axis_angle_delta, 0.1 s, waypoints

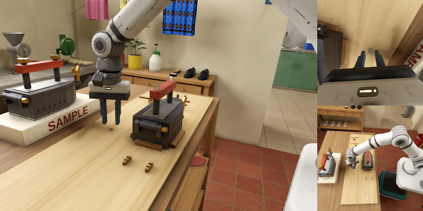R 651 143 866, 0 0 -100, 79 61 0, 29. Camera 175 529 1139, 57 -75 -34, -78 -62 5

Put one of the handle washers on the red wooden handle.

position: 0.1 0.1 -2.0; rotation: 0.21 -0.43 -0.88 0.7
